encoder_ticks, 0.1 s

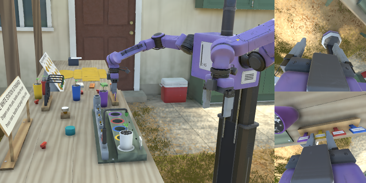R joints 128 90 34 89 -65 -85 44, 415 -569 74, 0 0 -100, -35 -94 1, 39. L joints 161 47 9 105 -30 -80 41, 471 381 260, 0 0 -100, 0 -100 0, 94. Torso joints 832. Base. Camera 1264 1130 626, -50 -82 -28, -86 51 2
3501,3068,2430,3065,1306,1082,2553,39,3880,2587,2145,3240,1711,1134,2513,94,832,0,0,2048

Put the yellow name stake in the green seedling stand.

3503,3072,2432,3067,1305,1076,2556,34,3881,2587,2145,3240,1711,1133,2513,94,832,0,0,2048
